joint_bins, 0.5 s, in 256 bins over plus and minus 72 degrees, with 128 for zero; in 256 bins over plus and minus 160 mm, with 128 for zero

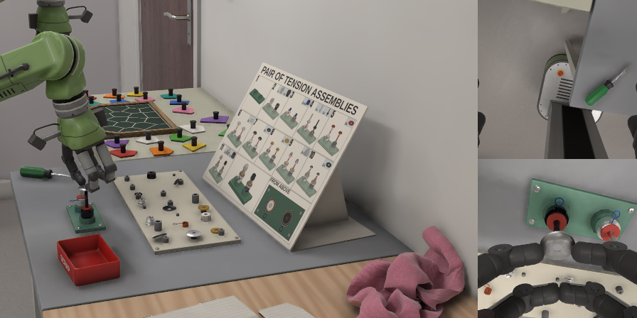R joints 2 -27 29 107 145 119 31, 406 -187 76, 23 8 -97, -31 95 0, 19, tips 18 -17 131, 18 18 131, -18 7 130, -18 -5 130. L joints 0 -51 88 79 110 159 -148, 369 198 201, -1 0 -100, 20 -98 0, 126, tips 18 74 147, 18 -74 147, -18 -74 147, -18 74 147. Torso joints 802. Base. Camera 261 -1535 587, 28 90 -32, 96 -29 2

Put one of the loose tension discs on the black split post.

128 128 127 127 129 126 129 9 128 128 128 128 128 128 128 128 128 128 128 128 128 128 128 128 128 128 128 255 128 128 128 128 128 128 128 128 128 128 128 128 128 128 128 128
